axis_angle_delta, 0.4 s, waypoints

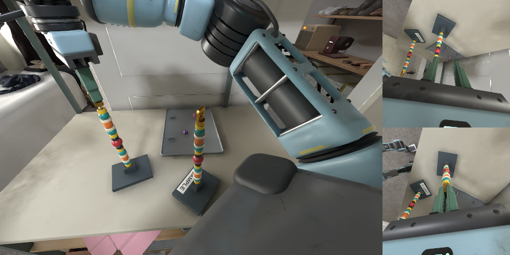R 539 -91 319, 0 0 -100, 100 5 0, 5. L 592 107 294, -7 -67 -74, 100 -9 -1, 34. Base. Head -43 40. Camera 182 -58 465, 56 -52 -65, -68 -73 0

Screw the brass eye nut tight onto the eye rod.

right position: -0.1 -0.2 -0.6; gripper: 0.0
left position: 0.0 0.0 0.0; rotation: 0.37 -0.92 -0.11 0.8
base: 0.0 0.0 0.0
head: 0.1 0.0
